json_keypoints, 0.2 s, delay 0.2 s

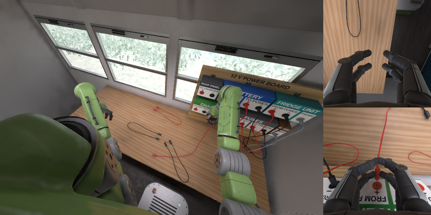R 606 -112 212, 4 0 -100, -5 100 0, 0, tips 18 -2 146, 18 6 147, -18 11 145, -18 -10 145. L 326 526 222, 0 0 -100, -100 -2 0, 26, tips 18 21 147, 18 -21 147, -18 -21 147, -18 21 147. Base. Camera 105 33 828, 59 26 -76, 40 -92 0
{"right": {"points": [601.6, -111.4, 332.1, 606.9, -121.7, 212.2, 605.9, -101.7, 212.1], "thumb": [18.3, -2.2, 145.9], "index": [18.4, 6.4, 146.9], "middle": [-18.4, 11.3, 144.8], "ring": [-18.4, -10.5, 144.6]}, "left": {"points": [325.5, 526.0, 342.3, 302.5, 525.7, 222.3, 348.6, 526.7, 222.3], "thumb": [18.4, 21.2, 146.6], "index": [18.4, -20.9, 146.7], "middle": [-18.4, -20.9, 146.7], "ring": [-18.4, 20.9, 146.7]}, "base": [0.0, 0.0, 0.000]}

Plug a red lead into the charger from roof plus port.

{"right": {"points": [616.6, -111.6, 331.9, 622.3, -121.9, 212.0, 621.2, -101.9, 211.9], "thumb": [18.3, 36.4, 111.9], "index": [18.4, -47.1, 92.7], "middle": [-18.4, -38.8, 100.2], "ring": [-18.4, 39.1, 100.5]}, "left": {"points": [324.9, 526.1, 342.3, 302.3, 525.8, 222.3, 348.0, 526.8, 222.4], "thumb": [18.4, 20.5, 147.0], "index": [18.4, -20.6, 146.8], "middle": [-18.4, -20.6, 146.8], "ring": [-18.4, 20.6, 146.8]}, "base": [0.1, 0.0, 0.000]}
